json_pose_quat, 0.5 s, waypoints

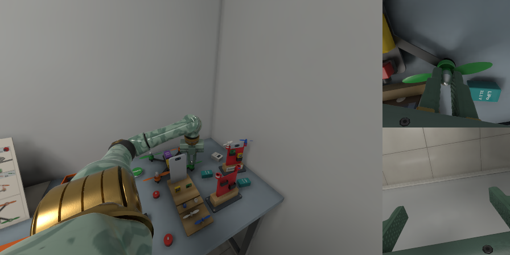R 398 -380 137, 0 0 -100, 0 100 0, 110. L 411 513 63, 0 0 -100, 87 -49 0, 14. Base. Head 60 26. Camera 157 79 502, 45 78 -44, 86 -50 0
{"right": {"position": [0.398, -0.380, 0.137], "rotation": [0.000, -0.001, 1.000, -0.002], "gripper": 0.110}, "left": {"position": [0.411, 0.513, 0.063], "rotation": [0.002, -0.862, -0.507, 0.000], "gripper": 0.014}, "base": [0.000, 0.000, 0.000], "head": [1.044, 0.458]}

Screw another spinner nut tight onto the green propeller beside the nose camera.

{"left": {"rotation": [0.001, -1.000, -0.001, -0.001], "gripper": 0.000}}
